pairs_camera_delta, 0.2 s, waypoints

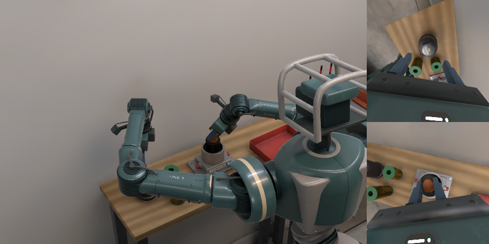R 108 48 1997, -40 52 76, 55 -52 65, 26. L -139 119 1861, 3 79 61, 1 -61 79, 80. Base. Camera 1404, -3 -79 -61

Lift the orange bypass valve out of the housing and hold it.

R: position x=+0 y=+0 z=+0 rotation rx=+0.1 ry=-0.1 rz=+0.1 grip=-26 | L: position x=+0 y=+0 z=+0 rotation rx=-0.1 ry=+0.0 rz=+0.0 | base forward=+0 left=+0 turn_left=+0.0
